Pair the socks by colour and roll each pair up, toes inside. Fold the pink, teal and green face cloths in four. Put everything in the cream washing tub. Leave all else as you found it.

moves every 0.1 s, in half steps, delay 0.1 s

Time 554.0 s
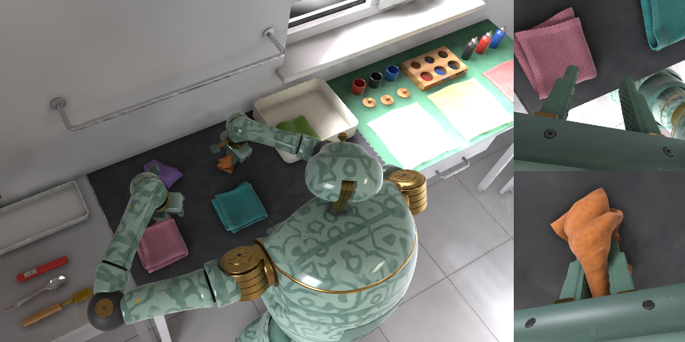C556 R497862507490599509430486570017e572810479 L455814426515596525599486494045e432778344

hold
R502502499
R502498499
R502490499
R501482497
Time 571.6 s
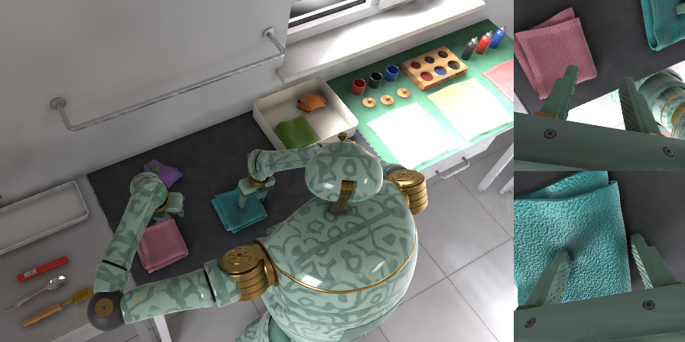C556 R515861464490599495587511548065e590816485 L455814426515596525599486494045e432778344

R502504499
R499504498502502499496
R497504497
R494502496502500499494
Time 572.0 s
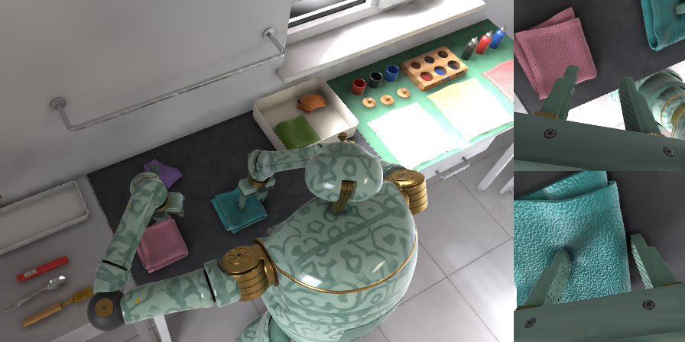C556 R515862464490599495587511547061e590816485 L455814426515596525599486494045e432778344

R494504496
R495504498499500498494
R494504496
R497504497500500500495
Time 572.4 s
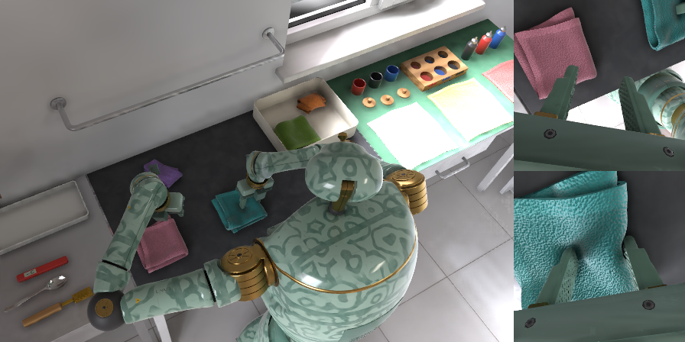C556 R513861463490599495587511547049e589816484 L455814426515596525599486494045e432778344

R496506495
R497506497501500497494
R494504496501500497500
R494504496499500498495
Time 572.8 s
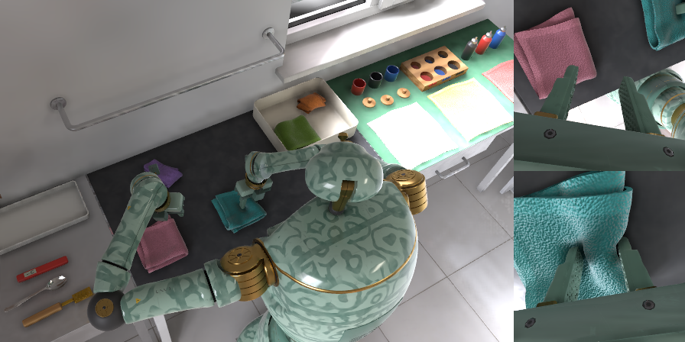C556 R512862462490599495587511547038e588816484 L455814426515596525599486494045e432778344

R494506496
R496506495500500500494
R494504496
R497504497501500497493
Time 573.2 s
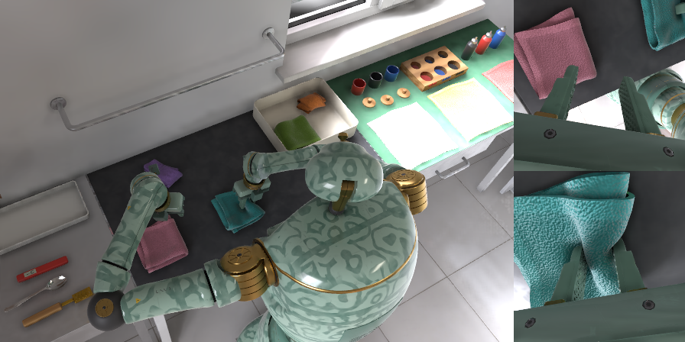C556 R511861462490599495587511547028e587816483 L455814426515596525599486494045e432778344

R494506496
R496506495500500500493
R496506495500500500500
R497506497499500498490
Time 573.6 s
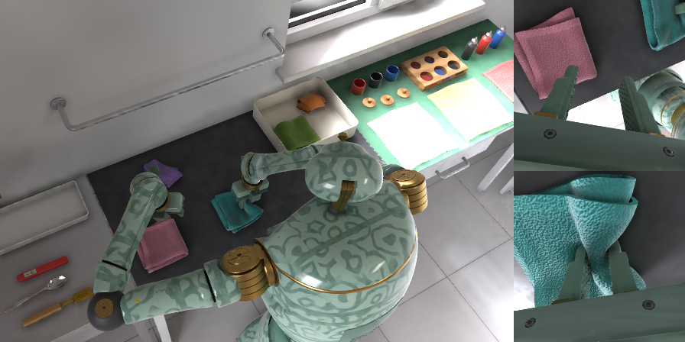C556 R510861461490599495587511547019e585816483 L455814426515596525599486494045e432778344

R497504497499500498490
hold
R501506497
R501506497500500500492
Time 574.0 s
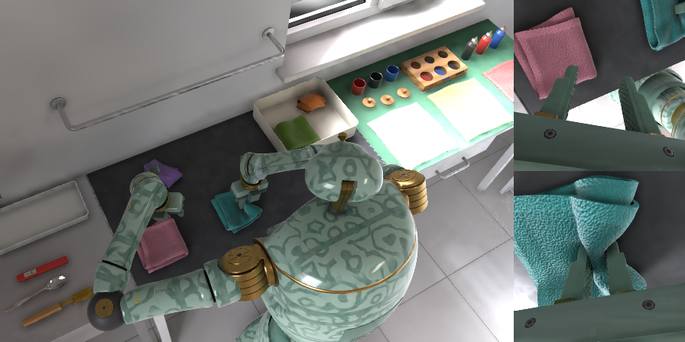C556 R509861461490599495587511547016e584815483 L455814426515596525599486494045e432778344

hold
R501508497500500500493
R501508497499500498493
R501506497499500498493
hold
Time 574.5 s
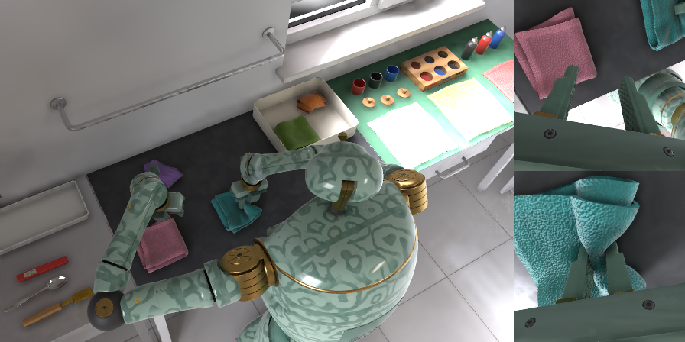C556 R509861461490599495587511547014e584816483 L455814426515596525599486494045e432778344

hold
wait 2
R502498499
R502496499
R502490499501500497500
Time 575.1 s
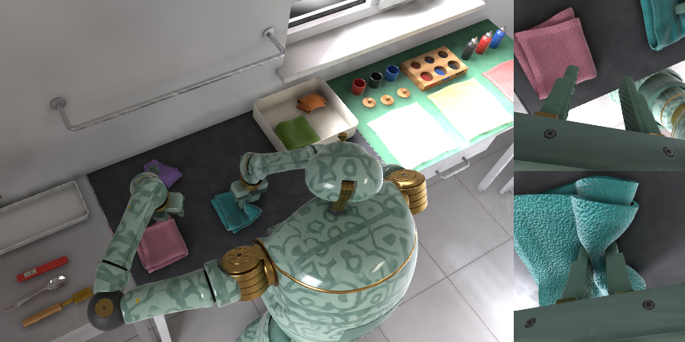C556 R509860461490599495588511547014e584815483 L455814426516596525599486494045e432778344

R502482499
R502470499502498495500
R500464500
R500460500500500496500
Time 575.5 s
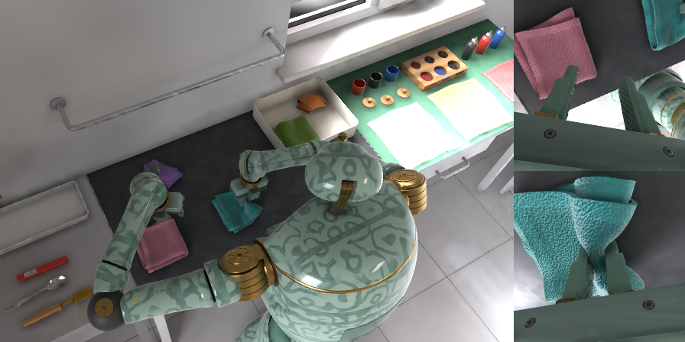C556 R509856461493600497587508548014e583812484 L455814426515596525599486494045e432778344

R501460502500500496500
R505456507502500495500
R509452512
R513446518501498497500e503462518
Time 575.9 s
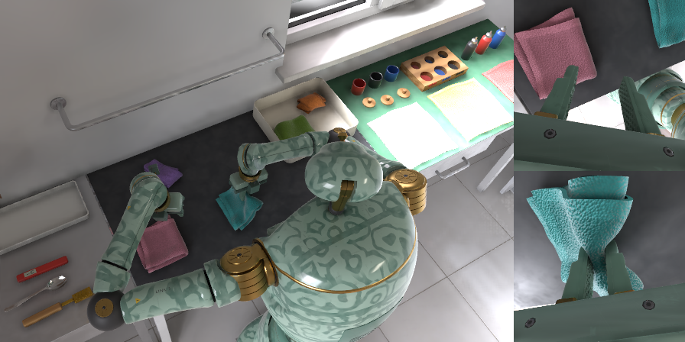C556 R510847462496600498588505548014e580805487 L455814426516596525599486494045e432778344

R517442523501498497500e505460519
R518440525503500497500
R519440527
R519440527500500496500
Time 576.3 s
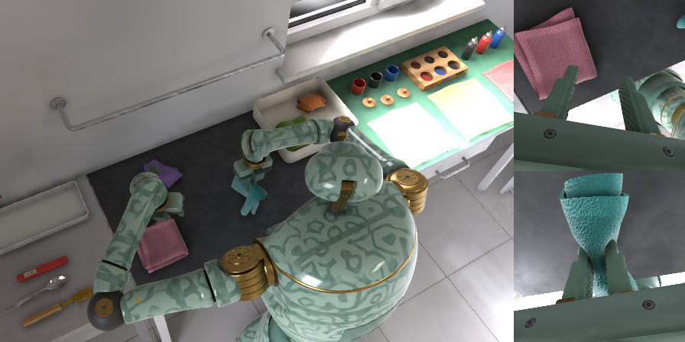C556 R513835467497600499588503548014e582796492 L455814426516596525599486494045e432778344

R519440527500500496500
R517446523
R515456518501500497500e508466510
R511466513
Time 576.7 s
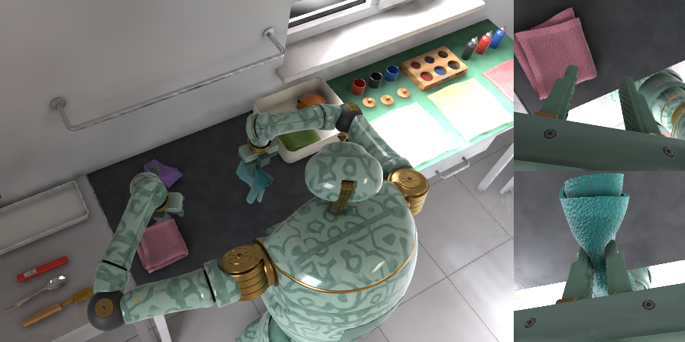C556 R517824472499600499588501548014e585785496 L455814426516596525599486494045e432778344

R508478510501500497500
R504488505
hold
R500500500
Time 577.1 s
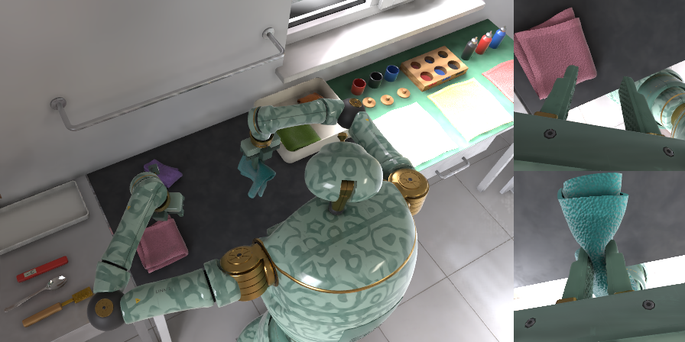C556 R518820474500600500588500548014e586781497 L455814426516596525599486494045e432778344

hold
hold
hold
hold
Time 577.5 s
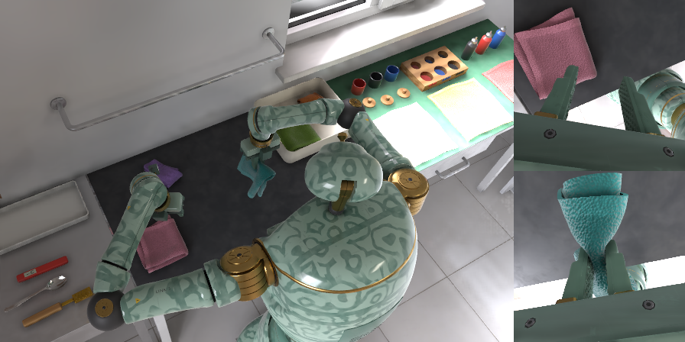C556 R518820474500600500588500548014e586781497 L455814426516596525599486494045e432778344

hold
hold
hold
hold
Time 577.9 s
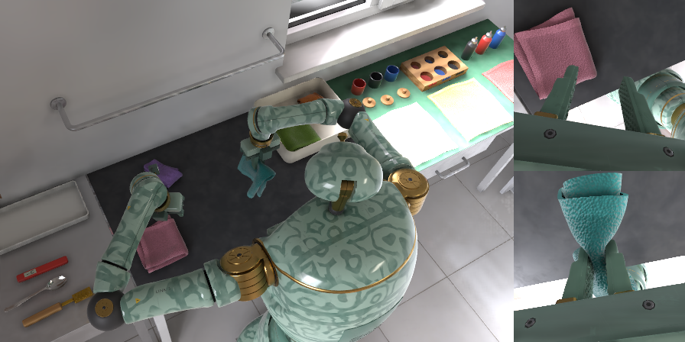C556 R518820474500600500588500548014e586781497 L455814426516596525599486494045e432778344

hold
hold
hold
R507498508
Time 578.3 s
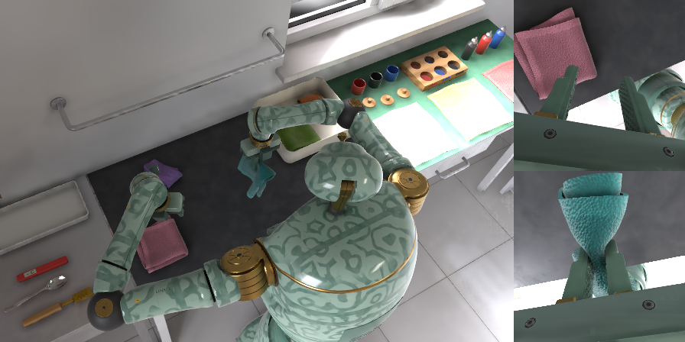C556 R518820474500600500588500548014e586781497 L455814426516596525599486494045e432778344

R514496520
R524496534502498499500
R533496547503498501500
R542494559503500501500e552508512
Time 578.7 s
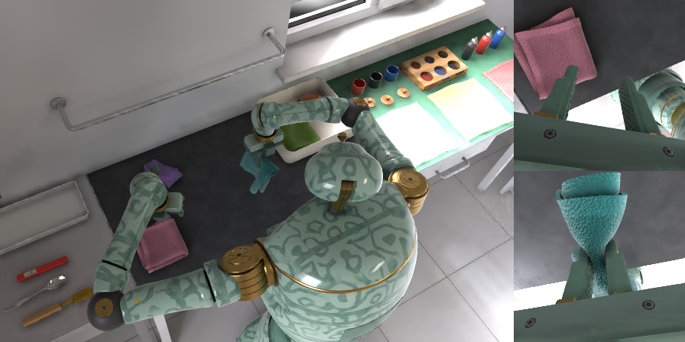C556 R521819479500600500588500548014e589780498 L455814426516596525599486493045e432778344

R547494568e556510513
R551494571504500499500e557506510
R551494572504500500500
R552492574
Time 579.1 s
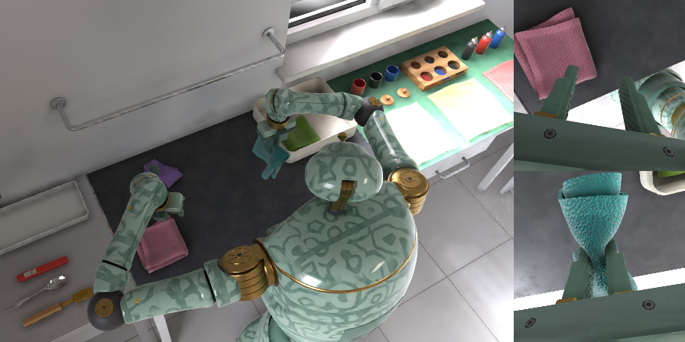C556 R531818493499600502588500548014e600782500 L455814426516596525599486493045e432778344

R552494574503500501500
R549492573e546508502
R549492571504500500500
R551496571
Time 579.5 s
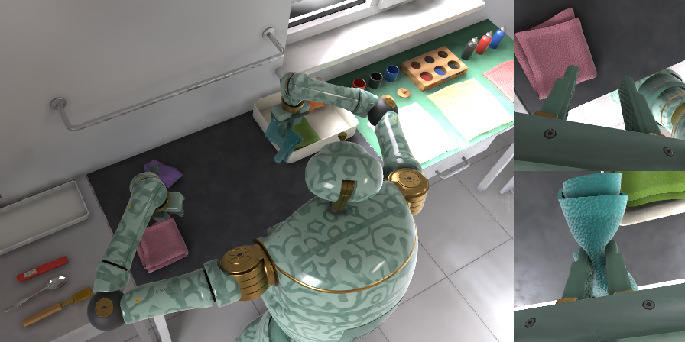C556 R542817509498600503588501548014e612783501 L455814426516596525599486494045e432778344

R550498569
R547502566502500499500
R545508562e526518494
R543514556
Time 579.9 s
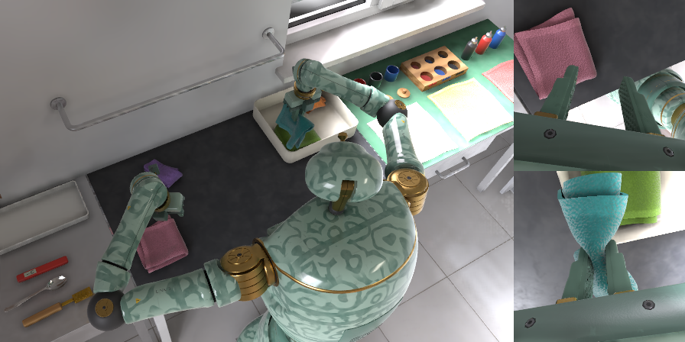C556 R552817523498600504588500548014e619784501 L455814426515596525599486494045e432778344

R544518554503500501500
R543522552
R540524549502500499500
R536526544
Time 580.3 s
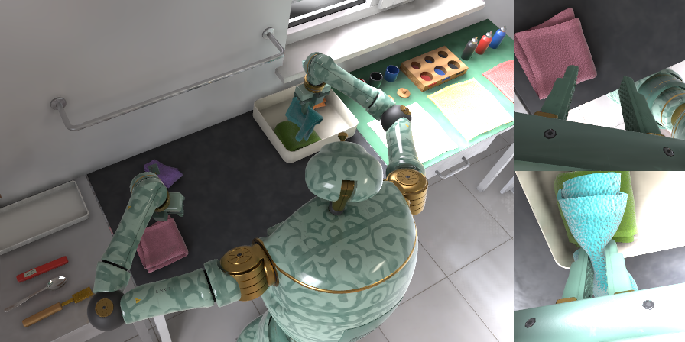C556 R561821534497600504588500548014e624789499 L455814426515596525599486494045e432778344

R531528535500500500500
R525532525501500502500
R520536518500500504500e507532491
R516540513500500504500
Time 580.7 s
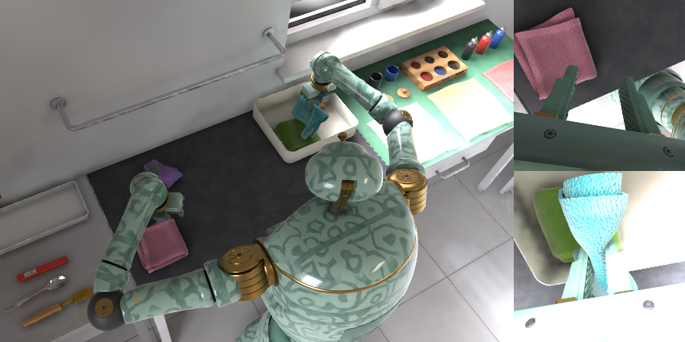C556 R567828541496600504588501548014e626792498 L455814426516596525599486494045e432778344

R514538508498500505500
R513534506
R515532507500498504500
R515528507498498505500
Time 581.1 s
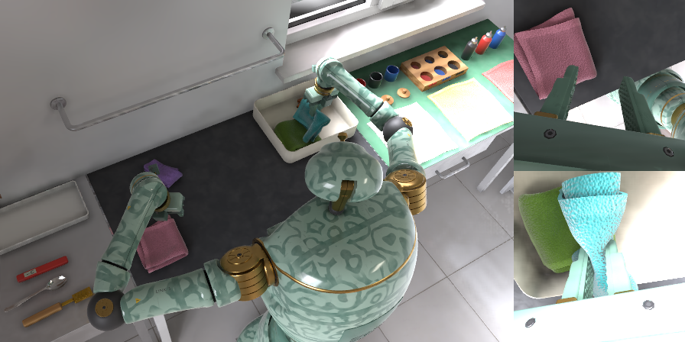C556 R570836543493600502587505548014e627798496 L455814426516596525599486494045e432778344

R518524508498500505500
R521522509498500505500
R521522509
R521524509499500503500
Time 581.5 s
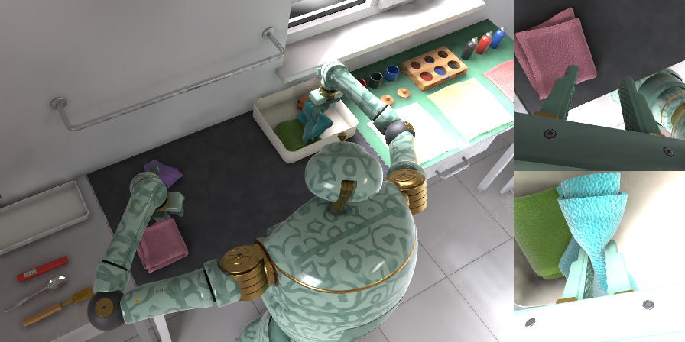C556 R574842545490599501587509549014e630801494 L455814426516596525599486494045e432778344

R519522510
R521522509
R521522509499500498500
R521522509
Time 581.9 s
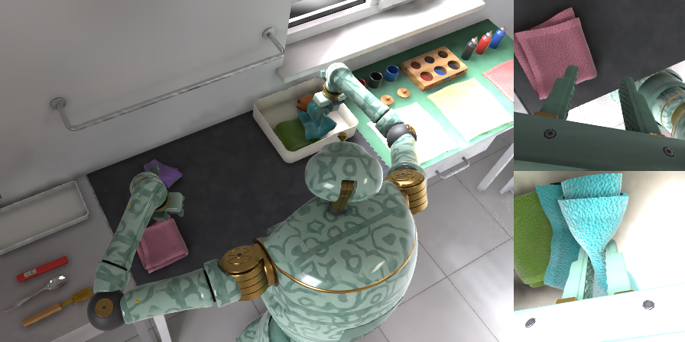C556 R578847547489599500587509548014e631803493 L455814426516596525599486494045e432778344

R519522510500500496500
R521522509502500495500
R521522509502500493500
R521520509502500493500
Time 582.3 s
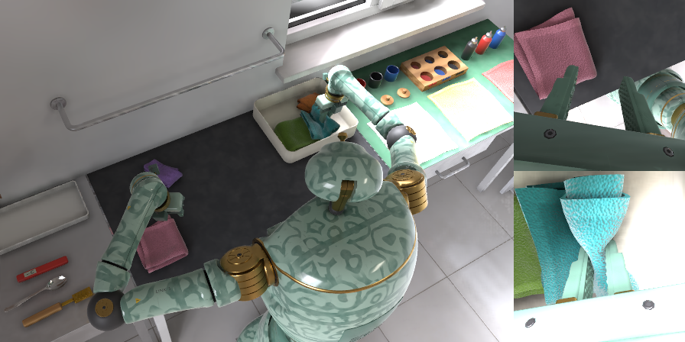C556 R582852549493600501587506548014e632805492 L455814426516596525599486494045e432778344

R518520508503500490500
R516518509505500490500
R514516508505500490500
R512512504
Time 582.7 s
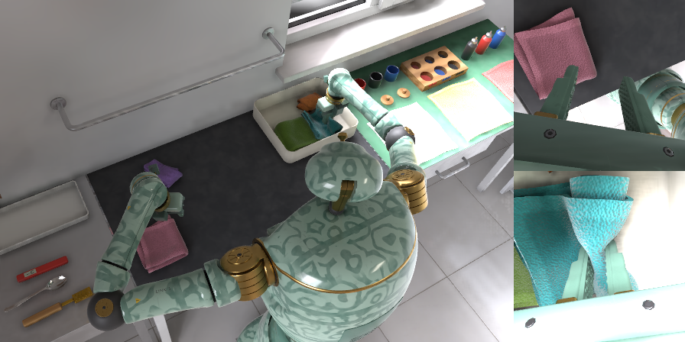C556 R585856551499600502588500548014e631806492 L455814426515596525599486494045e432778344

R509508501502500495500
R504502500
hold
hold
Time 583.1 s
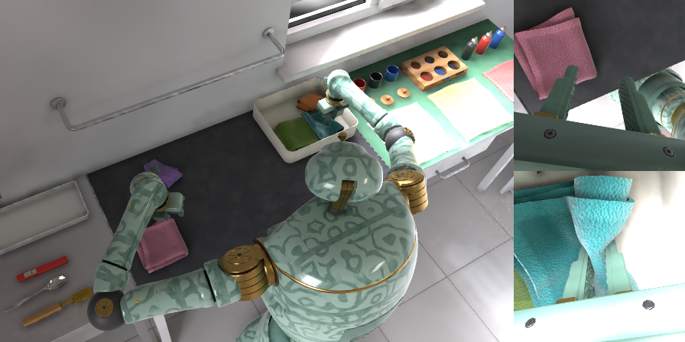C556 R587857552502600503588497548014e631806492 L455814426515596525599486494045e432778344

R502500499
R504500500500500500510
R505502502
R507502502499500498500
R507502502499500498497
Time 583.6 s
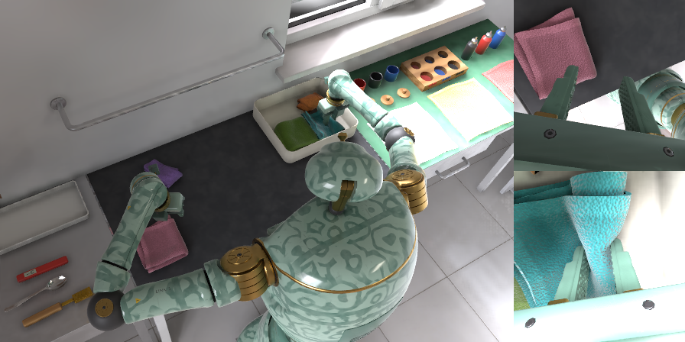C556 R587858552502600503588497548024e631806492 L455814426515596525599486494045e432778344

R508500503500500500507
R510498505
R510498505500502500517
R510498503
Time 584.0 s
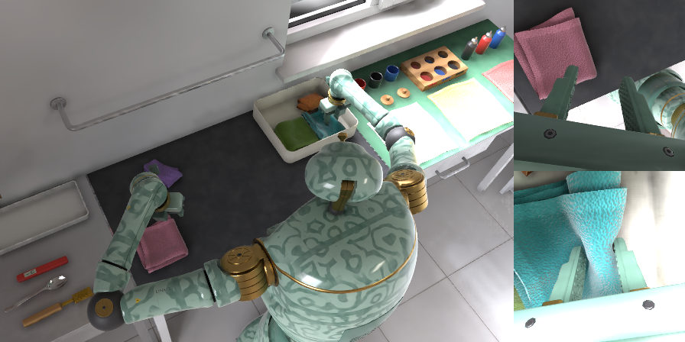C556 R589858553502600503588497548041e631806492 L455814426516596525599486494045e432778344

R508498503502500499509
R510498505
R510498505500500500504
R508498503
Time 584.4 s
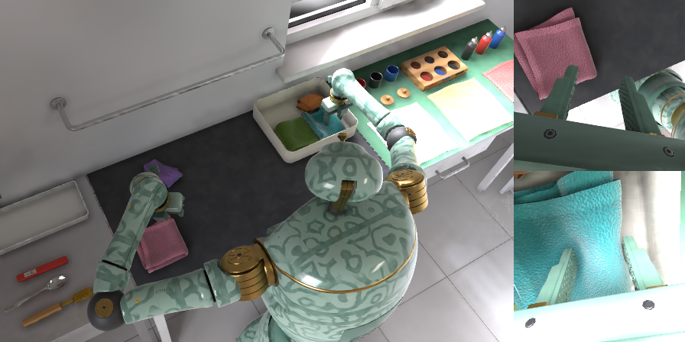C556 R591858554502600504588496548054e632806492 L455814426516596525599486494045e432778344

hold
R503500501
hold
hold
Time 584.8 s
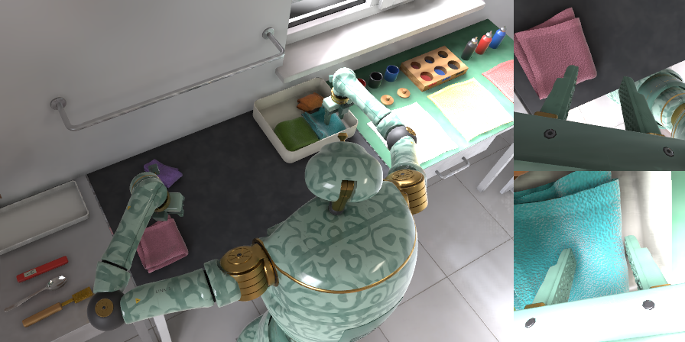C556 R592858554502600503588496547054e632805492 L455814426516596525599486494045e432778344

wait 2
R499496498502500495497
R499494498505500490494
R497492497508500486500
R496492495511500483493
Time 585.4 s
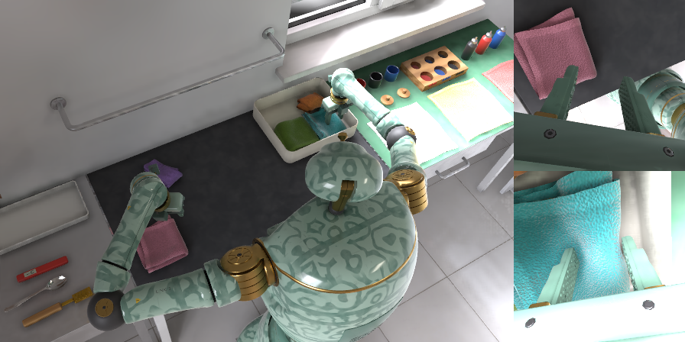C556 R592857554506600505588493547048e631805492 L455814426515596525599486494045e432778344

R494496496511500483500
R492500497508500486492
R492504495506500489500
R494506496505500490497
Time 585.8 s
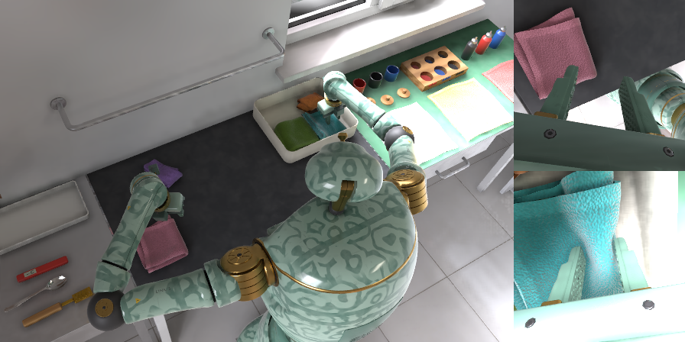C556 R591856553517598511586480546033e630806492 L455814426515596525599486494045e432778344

R496506495503500492500
R497504497504500494500
hold
hold
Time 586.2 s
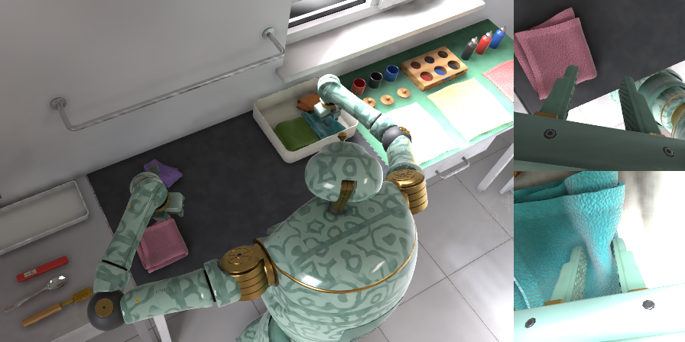C556 R590857553523596515585473545029e628806492 L455814426515596525599486493045e432778344

R499500498
hold
hold
hold
R500502500
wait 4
R503500501
R505500502
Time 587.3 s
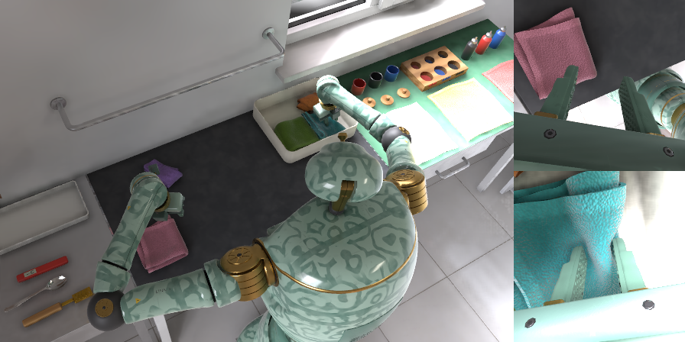C556 R589858553523596515585472545029e628806492 L455814426515596525599486494045e432778344

R508500503
R508500503499500498500
R508500503
R508500503
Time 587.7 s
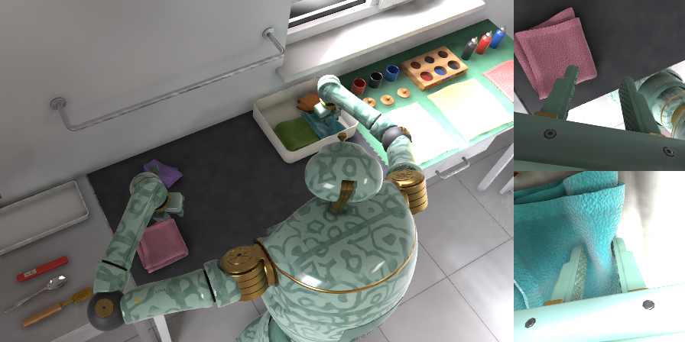C556 R590858553524596515585472546030e628806492 L455814426515596525599486494045e432778344

R508500503
R508500503
R508500503
R508498503
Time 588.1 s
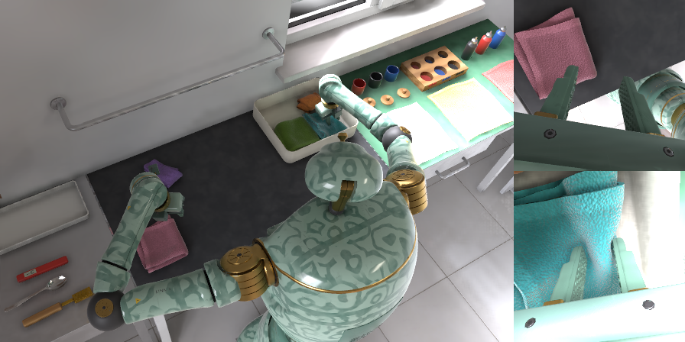C556 R592857554524596514585472546030e628806493 L455814426515596525599486494045e432778344

hold
hold
hold
R500494500501500502500
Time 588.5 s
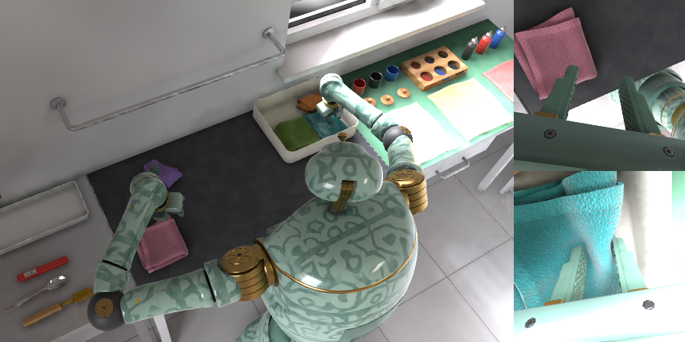C556 R592857554524596514584472546030e629806493 L455814426516596525599486494045e432778344

R499486498500500504500
R499476498498500505500
R499470498498500507503
R497466499499498509500
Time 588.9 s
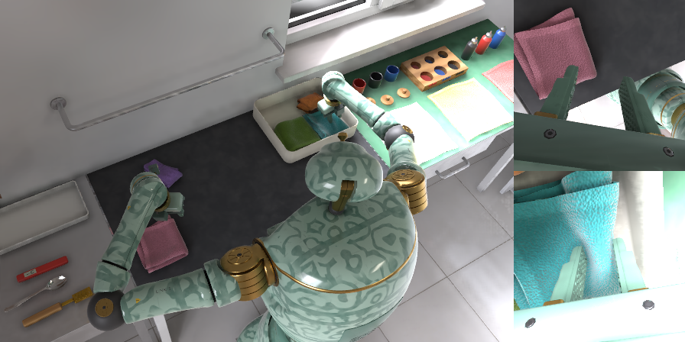C556 R592854554521597514585475546031e630805493 L455814426515596525599486494045e432778344

R495464498498496507500
R488460496497494508500
R480454493497490510504
R476450492496486512500
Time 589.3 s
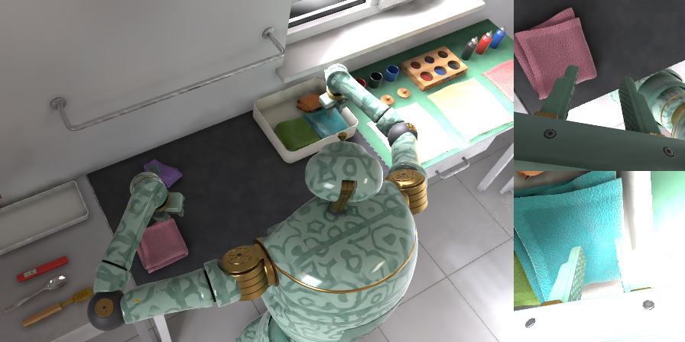C556 R590846554515598513585481549037e632802493 L455814426516596525599486494045e432778344

R471448492495482510500
R469446491495482510500
R470448490495482510503
R476456492497486510500
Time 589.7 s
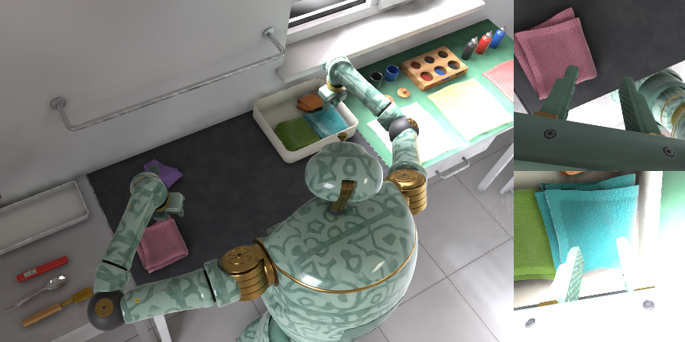C556 R584835552505599511579489560040e632798495 L455814426516596525599486494045e432778344

R483470494498490507500
R490484495
R497494499498498501500
hold
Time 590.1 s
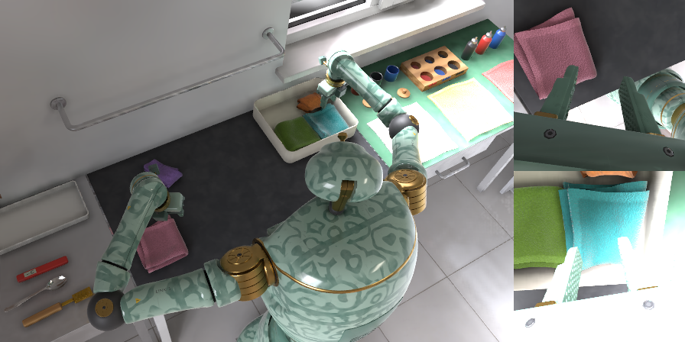C556 R581830551501599510576493565040e631795496 L455814426516596525599486494045e432778344

hold
hold
hold
R491506493498504501500
R481514484498506501500
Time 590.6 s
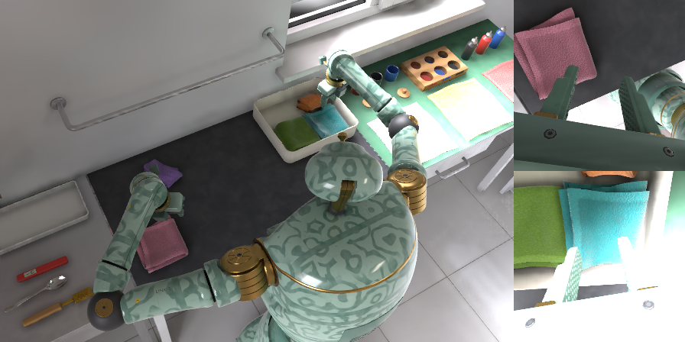C556 R581830551501600510576493565040e631795496 L455814426515596525599486494045e432778344

R468524474496508501500
R460530468495510504500
R457534465495512504500
R457536465494512502500
